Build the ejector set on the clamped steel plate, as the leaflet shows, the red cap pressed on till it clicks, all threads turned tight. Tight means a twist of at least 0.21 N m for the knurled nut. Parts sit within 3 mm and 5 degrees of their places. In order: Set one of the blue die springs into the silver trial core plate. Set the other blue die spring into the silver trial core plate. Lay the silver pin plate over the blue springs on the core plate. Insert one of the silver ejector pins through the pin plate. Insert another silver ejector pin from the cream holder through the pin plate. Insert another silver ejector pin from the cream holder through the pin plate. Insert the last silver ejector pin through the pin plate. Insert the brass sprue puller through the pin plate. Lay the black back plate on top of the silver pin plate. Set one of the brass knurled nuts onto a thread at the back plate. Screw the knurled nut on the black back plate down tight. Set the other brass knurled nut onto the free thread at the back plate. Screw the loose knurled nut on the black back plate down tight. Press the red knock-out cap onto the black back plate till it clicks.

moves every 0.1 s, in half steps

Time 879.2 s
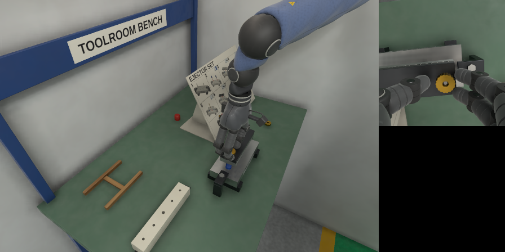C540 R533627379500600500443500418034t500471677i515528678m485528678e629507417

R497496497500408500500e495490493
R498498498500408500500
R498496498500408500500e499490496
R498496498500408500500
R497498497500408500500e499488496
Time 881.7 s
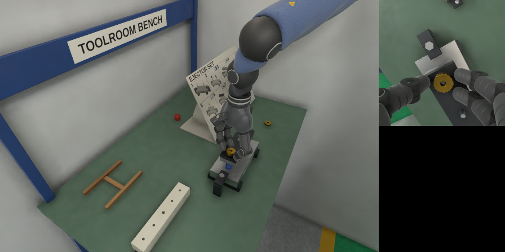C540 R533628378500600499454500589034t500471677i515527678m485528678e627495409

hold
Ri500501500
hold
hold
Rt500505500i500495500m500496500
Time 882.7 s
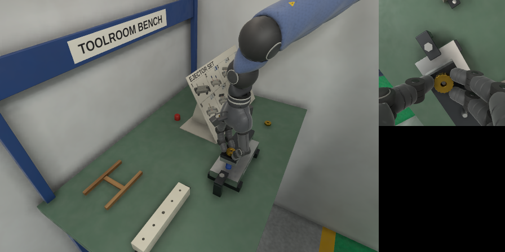C540 R533628378500600500461500592021t500478677i515521678m485522678e627497410

R500498498502556500500i500501500m500496501
R498498498502582500500t500508497i500495498m500496499
R497498495500592498500t500517494i500490496m500492497
R498498498500594498500t500521491i500485494m500488494e500518510
R498498500502594500500i500486495m500489495
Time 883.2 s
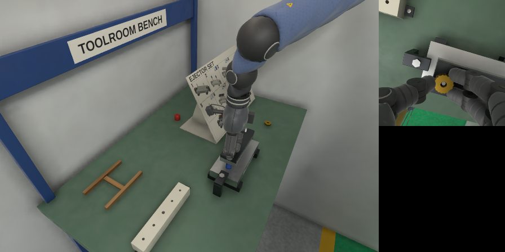C540 R532628378500600500538500592016t500480676i515519677m485518677e627504414

R498496502502594500500t500520492i500485495m500488496
R500496502500594500500t500519492e503516507
R500496502500594498500i500486495
R500496502502594498500e501512506
R500496502502592500500e502500500
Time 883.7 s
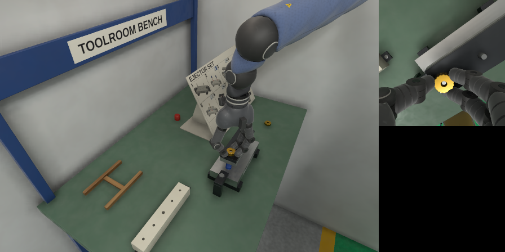C540 R532628377500600499596500528018t500478677i515521678m485517677e627508416

R501496504502590500500
R499498512502594498500e501510504
R502498511502596498500e501512504
R504498509502596498500e505514507
R505498505502594498500e504516509
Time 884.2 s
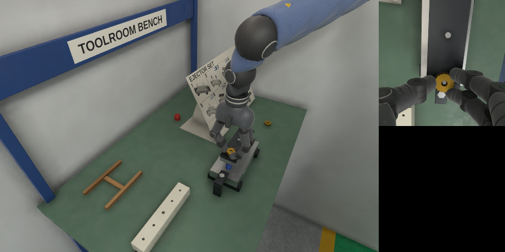C540 R531628378500600499582500443016t500481676i515520678m485517677e628509417

R505498503502594498500m500489495
R507498504502594498500e506516510
R507498504502594498500e507512508
R508498502502594498500e507514508
R508498500502594498500e505514507
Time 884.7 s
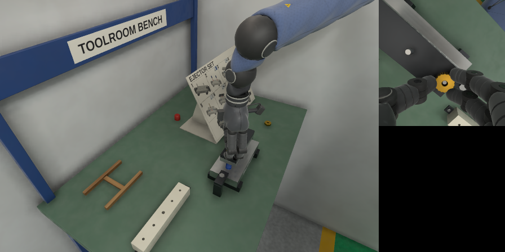C540 R532628379500600500505500400016t500481676i515521678m485517676e628513419

R509498498500594498500e505514507
R509498498500594498500e506518510
R507498497502592498500e504518509
R507498495502592498500
R505498495502594498500e505514507
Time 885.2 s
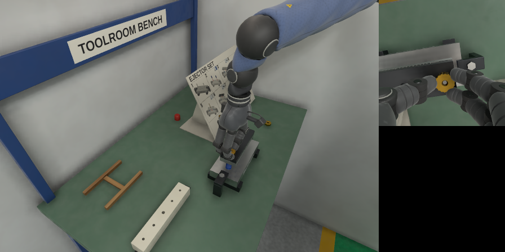C540 R533628379500600500425500434016t500481676i515521678m485517676e629517421

R505498495500594500500
R504498493500594500500e503512505
R504498493500594498500e497508503
R501498494502594498500e495512503
R499498494502594498500
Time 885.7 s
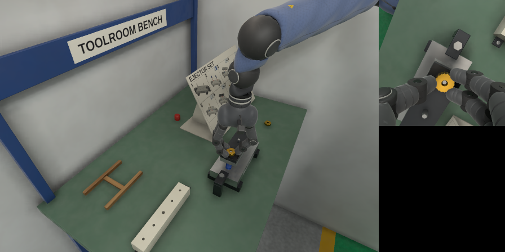C540 R533628379500600500402500518015t500481676i515521678m485517676e630519422

R499498494500590498500e496506501
R499498496500574500500e500478492
R499498496500554500500e500462484
R499496496500528498500
R498496498
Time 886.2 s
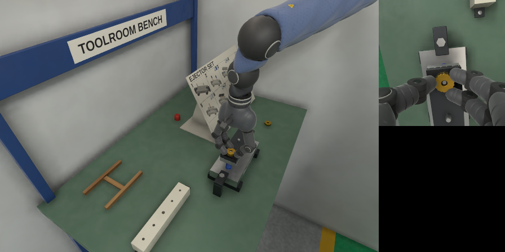C540 R533628378500600500423500564016t500481676i515520678m485517676e629514420

R498498498500500500500t500516493i500486495m500490497
Rt500518492i500485495m500489496
Rt500513495i500489497m500492498
R498496498t500504499i500497499m500498499
R498494498502494500500t500499500i500501500m500501500
R498494498500474500500t500498500i500502500m500502500
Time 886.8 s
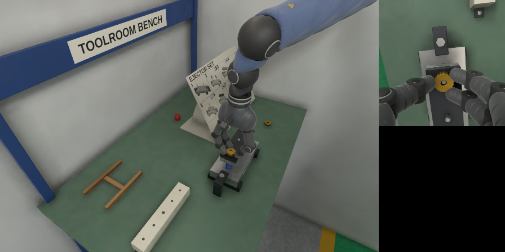C540 R533628378500600500423500564017t500479677i515521678m485517676e629514420

R500494498500452500500t500498500i500503500m500504500e503492497
R502496498500430500500t500496499i500504500m500505500
R502496498500416500500t500494499i500505500m500509501e503492497
R500496498500410500500m500509502
R500496500500408500500t500497500m500505501e504492499
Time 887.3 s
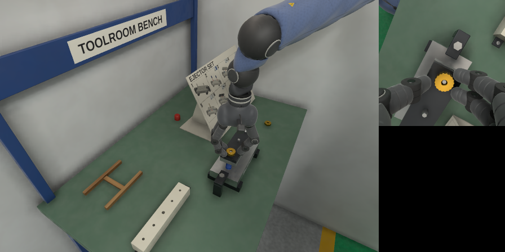C540 R533627378500600500400500500032t500472676i515527678m485526677e629511418

R500498500500408500500m500501501
R500498500500408502500e505492497
R500498498500408502500
R500496498500408500500e499490494
R498496500500408500500
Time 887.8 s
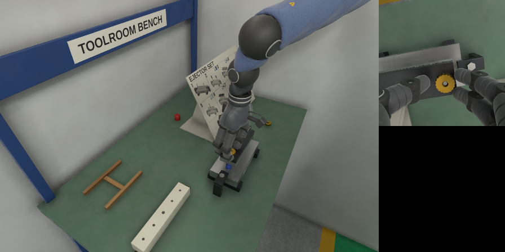C540 R533627379500600500437500422034t500471676i515527678m485528678e629508417

R496496499500408500500e497490495
R498498498500408500500
R498498498500408500500e497488493
R498498498500408500500
R497496495500408500500e497488493
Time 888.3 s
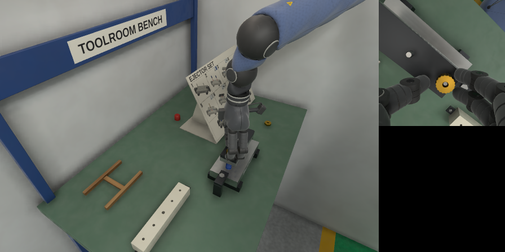C540 R532627380500600500521500402034t500471676i515527678m485528678e628504414

R499498496500408500500
R499496496500408502500e499488494
R499496496500408502500
R499496496500406500500e497488493
R499498496500404500500
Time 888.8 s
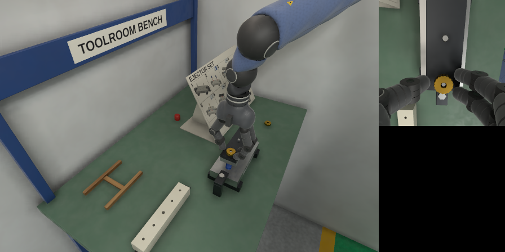C540 R532627379500600500585500447034t500471676i515527678m485528678e627500412

R497498493500404500500e497488493
R499498494500404500500e496482489
R501496494500404500500
R501496494498404500500e501488494
R501498496498404502500
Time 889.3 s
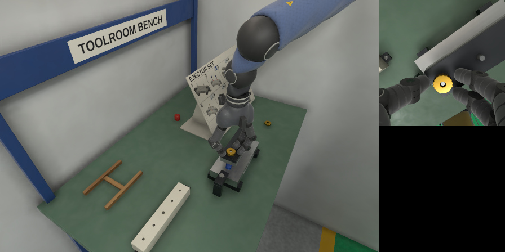C540 R532627378500600500589500545034t500471676i515527678m485528678e626495409

R501498496500404502500e502488492
R503496495500404500500
R503494495500404500500e498484489
R503498497500404500500
R503498497500406502500e500488490
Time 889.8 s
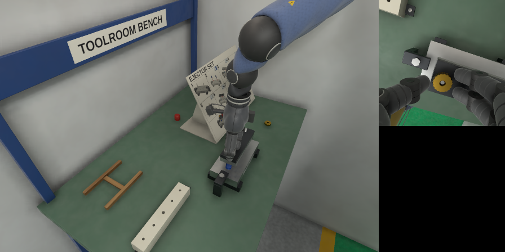C540 R532627378500600500518500598034t500471676i515527678m485528678e625490405

R503500497498408502500
R503500497500420500500e505520515
R500500498500436500500e510554539
R502500498500462500500e509550535
R502498498500486500500
